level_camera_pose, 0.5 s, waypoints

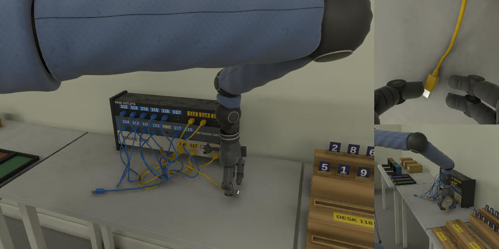R 129 600 866, 8 100 1, 34 -3 94, 31, tips 0 -29 159, 15 25 160, -15 25 160. Base. Camera 624, -1 39 92, 100 4 0
R532650466508600501534497594031t500500500i500500500m500500500 B500500500

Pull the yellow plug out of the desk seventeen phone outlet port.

R532640466508600500534497594028t500503499
